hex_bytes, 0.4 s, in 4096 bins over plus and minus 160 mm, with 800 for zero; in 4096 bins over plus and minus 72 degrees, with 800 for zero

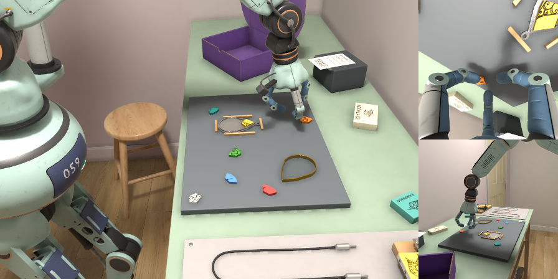R 185 520 824, 18 98 3, -18 0 98, 33, tips 0 -24 133, 21 12 133, -21 12 133. Base. Camera 570, -3 59 81, 100 6 0

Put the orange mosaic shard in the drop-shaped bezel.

6827DA8C88079038DFC42800800800800800800800800800800800800
